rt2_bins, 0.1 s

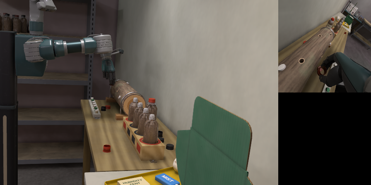R 496 93 161, 10 18 -98, 7 -98 -17, 21, tips 14 28 124, 24 65 126, 6 63 125, -10 42 56, -22 42 51. Base. Camera 201 -1799 489, 24 95 -20, 97 -23 7

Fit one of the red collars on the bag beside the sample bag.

0 129 110 132 128 128 128 238 128 128 128 128 128 128 128 128 128 128 128 128 128 128 128 128 128 128
